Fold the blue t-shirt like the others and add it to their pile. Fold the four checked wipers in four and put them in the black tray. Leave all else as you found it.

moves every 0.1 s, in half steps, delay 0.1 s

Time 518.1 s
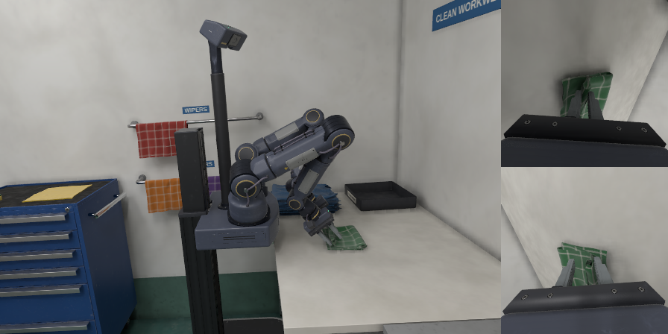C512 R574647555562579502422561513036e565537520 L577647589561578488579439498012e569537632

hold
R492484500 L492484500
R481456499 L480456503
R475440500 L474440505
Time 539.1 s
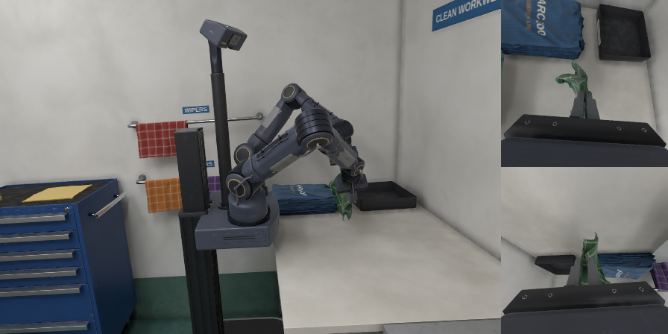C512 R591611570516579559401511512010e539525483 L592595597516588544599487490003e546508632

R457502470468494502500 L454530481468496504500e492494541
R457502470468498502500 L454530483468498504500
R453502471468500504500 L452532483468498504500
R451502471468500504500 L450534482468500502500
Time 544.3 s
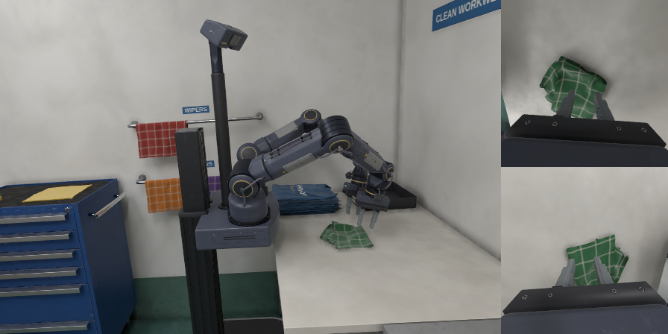C512 R601632551483598512404481519036e559534502 L599635592481597488596521518036e567537649

R494480469497532488500 L472490526502466491500
R493482467497532486500 L470492526502466491500
R495484466497530486500 L467492525502466491500
R496484468497530488500 L468494521502466491500
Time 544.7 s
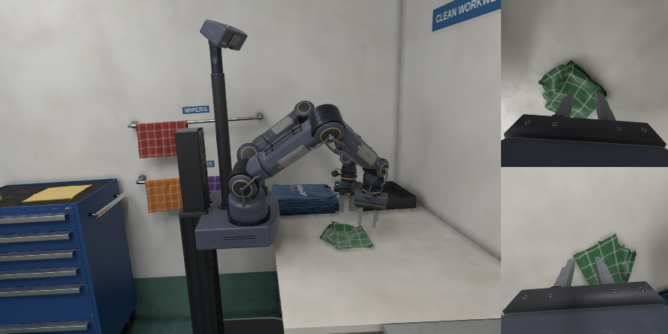C512 R600629544495599512409490541039e551525499 L593634597491599486589515543039e560527653

R497482472499530488500 L471496516502466491500
R496482476499530488500 L472498511502466491500
R496482478498530490500 L475498506500466494500
R496482485500530494500 L478498502501466496500
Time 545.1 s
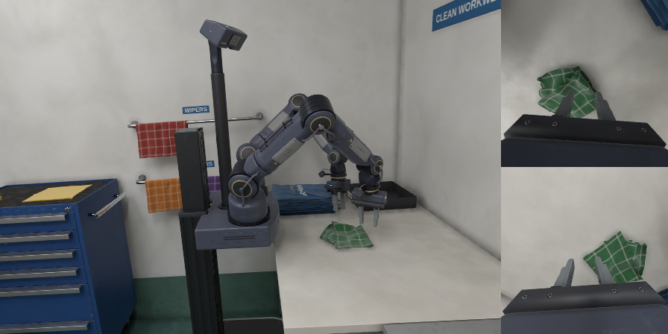C512 R599625539506599511421498561039e545518498 L587633600500599486576509564039e554519652

R498482486503532495500 L478500502501464498500
R498482484503532497500 L478500502500464498500
R497482486501532496500 L478502502500464498500e487482481
R497482488501532496500 L478502502500464498500e490484476
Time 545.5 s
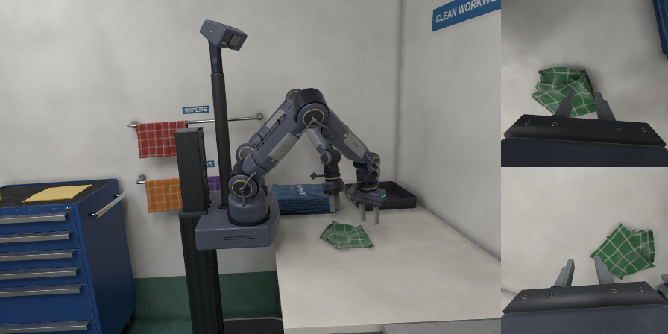C512 R599622535511599510438499578039e540514499 L583634600506599487556508582039e551514647

R499482488503532495500 L478504502501464498500e490484468
R497482488503532497500 L480504501501464498500e488482462
R498484490501530498500 L480506501500466498500
R498484492501530496500 L480508501500466498500
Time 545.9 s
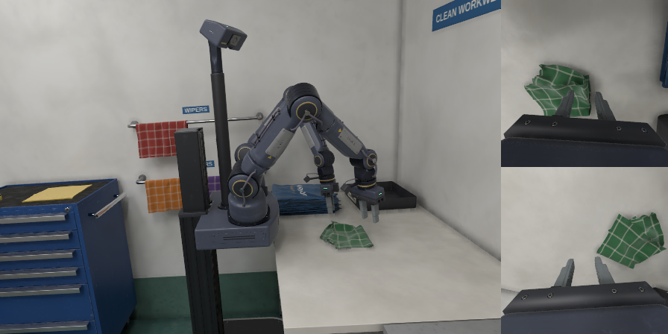C512 R599618533516598509455499589039e537511500 L579635600510599489536506593039e549511641

R498484492503532495500 L480510501501464498500
R499486494503528495500 L482508501501466498500
R499490496501518498500 L487506499500480500500
L494502501500492500500
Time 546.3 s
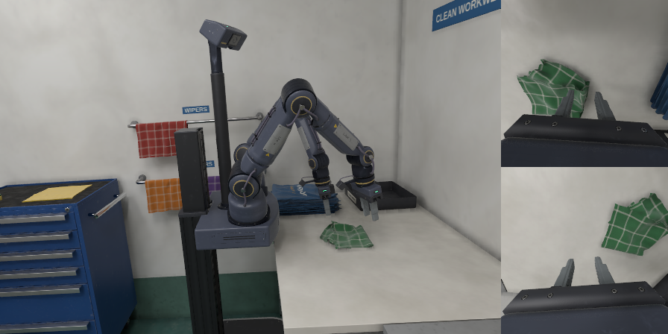C512 R599615532521598507476498597039e533507502 L576637600514599493511506599039e546508629

hold
hold
R488512511498486500500 L495496503499492502500
R476524521496472501500 L491492506497482503500
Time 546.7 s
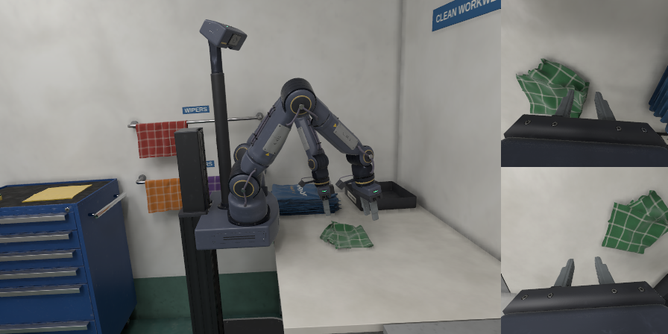C512 R599617532520598507473499596039e534507502 L575637600513599493508506599039e546508630

R472530526494468501500 L490492509495476503500
R471528524494466501500 L490492509495476505500
R473528523497468503500 L491492506495476505500
R473528523497466503500 L491494504495476505500
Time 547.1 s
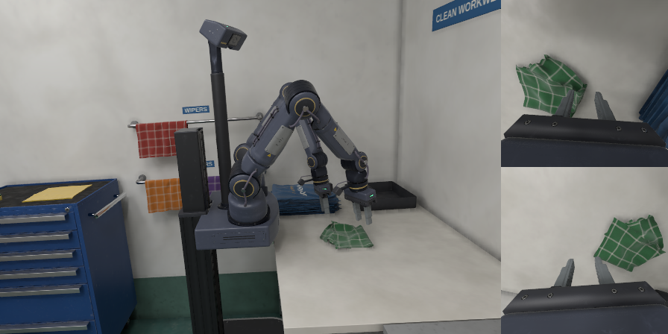C512 R593623537517598508450501587039e537509503 L574635601511599491490510599039e544506632

R473528522494466501500 L489496505497476505500
R474526521494468501500e518516499 L489494505497476503500
R474526521497468503500 L488494503495476503500
R474526519497468503500 L490496501495476505497
